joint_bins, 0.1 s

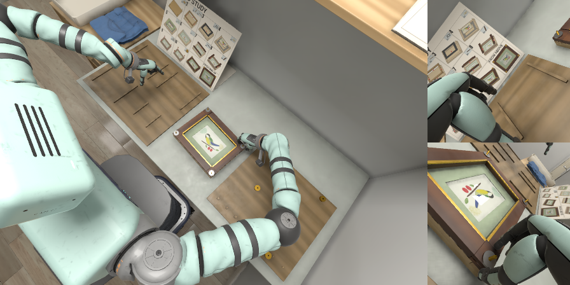R joints 75 54 -83 74 143 -60 -56, 538 -172 51, 0 0 -100, 1 100 0, 20, tips 13 16 105, 13 62 106, 5 36 62. L joints 80 94 -86 130 69 -54 77, 449 288 160, 0 0 -100, -98 18 0, 60, tips 13 10 103, 13 -89 104, 5 -36 62. Torso joints 249. Base. Camera 183 -228 871, 31 18 -93, 68 -73 8

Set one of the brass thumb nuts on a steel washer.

131 132 129 133 128 127 133 64 128 128 128 128 128 128 128 128 128 128 128 128 128 128 128 128 191 128 128 128 128 128 128 128 128 128 128 128 128 128
